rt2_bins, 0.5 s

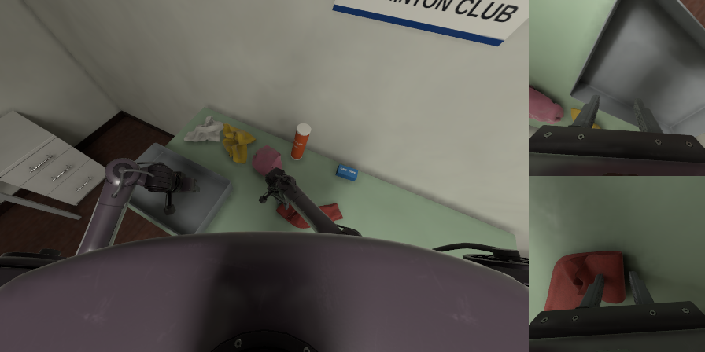R 398 -88 28, -21 -22 -95, 66 69 -30, 40. L 398 299 210, 26 0 -97, 0 100 0, 55. Base. Head 0 62. Camera 119 2 853, 47 0 -88, 0 -100 0

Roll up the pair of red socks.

0 127 127 126 128 129 128 162 128 128 128 128 128 128 128 128 128 128 128 128
